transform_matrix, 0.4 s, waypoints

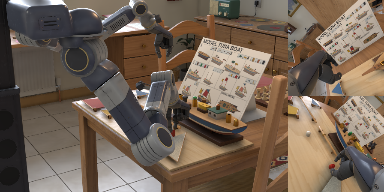R 475 -70 47, 0 0 -100, 87 49 0, 14, tips 15 27 124, 15 68 125, 6 43 74, -10 41 66, -21 40 60. L 642 239 233, 0 0 -100, -100 0 0, 13, tips 15 -27 124, 15 -67 126, 7 -43 74, -10 -40 66, -21 -39 59. Base. Camera -359 -1230 651, 50 81 -32, 85 -52 -1
right matrix: -0.493 0.870 0.004 0.475 0.870 0.493 0.003 -0.070 0.001 0.005 -1.000 0.047; gripper: 0.014; thumb: 0.015 0.027 0.124; index: 0.015 0.068 0.125; middle: 0.006 0.043 0.074; ring: -0.010 0.041 0.066; little: -0.021 0.040 0.060
left matrix: -0.001 -1.000 -0.001 0.642 -1.000 0.001 -0.002 0.239 0.002 0.001 -1.000 0.233; gripper: 0.013; thumb: 0.015 -0.027 0.124; index: 0.015 -0.067 0.126; middle: 0.007 -0.043 0.074; ring: -0.010 -0.040 0.066; little: -0.021 -0.039 0.059
base: 0.000 0.000 0.000

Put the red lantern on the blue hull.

right matrix: -0.495 0.869 -0.001 0.474 0.869 0.495 0.000 -0.071 0.000 -0.001 -1.000 0.029; gripper: 0.008; thumb: 0.016 0.032 0.123; index: 0.016 0.062 0.124; little: -0.022 0.039 0.059
left matrix: -0.001 -1.000 -0.001 0.642 -1.000 0.001 -0.001 0.239 0.001 0.001 -1.000 0.233; thumb: 0.015 -0.026 0.125; index: 0.016 -0.068 0.126; middle: 0.007 -0.044 0.074
